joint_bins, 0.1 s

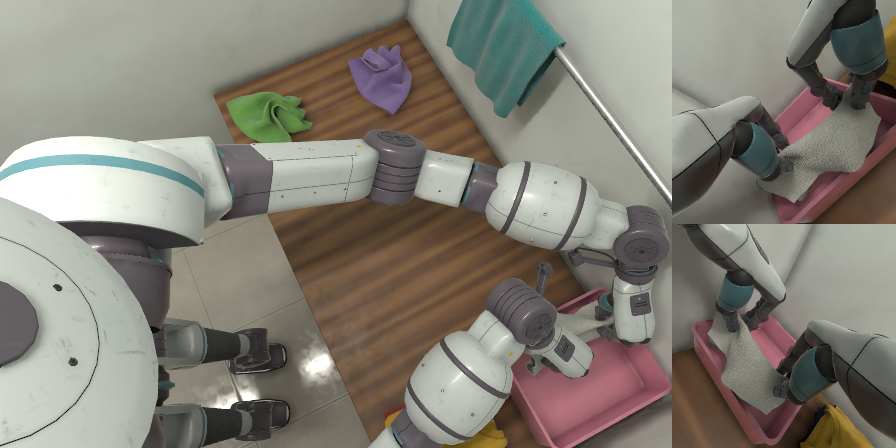R joints 46 4 -40 95 -17 -105 74, 724 -5 154, 10 0 -100, 74 -67 7, 10, tips 22 35 155, 30 66 156, 7 64 155. L joints 69 19 -48 60 78 -68 -62, 854 38 153, 13 -5 -99, -14 99 -6, 6, tips 20 -37 154, 29 -64 155, 4 -64 156. Torso joints 535. Base. Camera 294 -39 1148, 3 33 -94, 100 -9 0

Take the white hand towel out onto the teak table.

128 129 128 130 128 127 127 0 128 126 129 128 130 129 128 128 128 128 128 128 130 127 129 129 0 128 128 128 128 128 128 128 128 128 128 128 128 128
